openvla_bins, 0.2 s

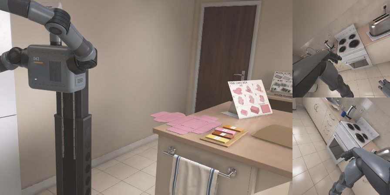R -827 113 1162, -1 95 31, -20 30 -93, 96, tips 17 -13 122, 29 106 123, 6 107 125, -18 107 121. L -755 -173 981, -5 98 21, 28 -19 94, 96, tips 17 13 122, 29 -106 123, 6 -107 125, -18 -107 121. Base. Camera 557, 5 -98 -22

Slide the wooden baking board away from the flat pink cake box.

128 128 128 128 128 128 255 128 128 128 128 128 128 128 128 128 128 128 128 128 128 128 128 128 128 255 128 128 128 128 128 128 128 128 128 128 128 128 146 129 144
